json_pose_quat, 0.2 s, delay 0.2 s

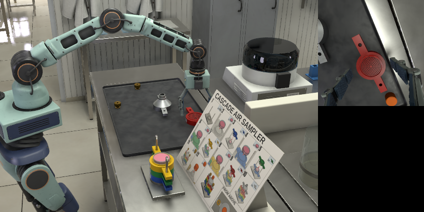R 621 -281 48, 0 1 -100, 86 -51 -1, 104. Base. Camera -413 -1474 910, 51 72 -47, 81 -58 -1
{"arm": {"position": [0.621, -0.281, 0.048], "rotation": [0.004, -0.869, -0.494, -0.001], "gripper": 0.104}, "base": [0.000, 0.000, 0.000]}

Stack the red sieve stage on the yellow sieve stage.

{"arm": {"position": [0.621, -0.282, 0.038], "rotation": [0.004, -0.872, -0.490, -0.001]}}
